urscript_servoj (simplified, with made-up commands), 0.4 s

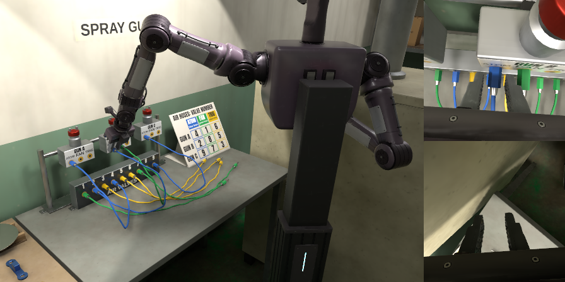R joints -36 12 -10 138 1 -74 110, 354 -173 215, 45 6 -89, -89 12 -44, 28. L joints 21 117 -85 99 -4 -3 132, 247 707 228, 35 35 -87, 71 -71 0, 28. Torso joints 904. Base. Camera -1105 417 846, 91 -8 -40, -7 -100 3
right: servoj([-0.6210, 0.2010, -0.1804, 2.4050, 0.0252, -1.2910, 1.9240])
right: rq_move(189)
left: servoj([0.3608, 2.0377, -1.4849, 1.7247, -0.0623, -0.0500, 2.3078])
left: rq_move(189)
set_torso([0.904])
set_base([0.000, 0.000, 0.0000])

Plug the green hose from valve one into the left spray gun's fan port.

right: servoj([-0.6222, 0.1986, -0.1784, 2.4051, 0.0237, -1.2904, 1.9222])
left: servoj([0.3646, 2.0997, -1.5007, 1.7941, -0.0483, -0.0584, 2.3086])
